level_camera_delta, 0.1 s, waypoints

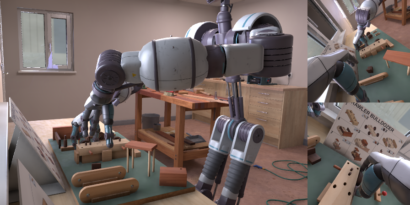R -282 363 1117, 1 100 -3, -89 0 -45, 32, tips 21 22 153, 22 93 155, 9 55 79. L -169 248 849, -1 100 0, 61 1 -80, 119, tips 22 14 152, 30 -130 154, 6 -130 154. Base. Camera 437, 0 15 99, 100 -3 0

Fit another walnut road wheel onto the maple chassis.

R499487503500500500503t500497500i499503500m500499500 L500500500 B500500500
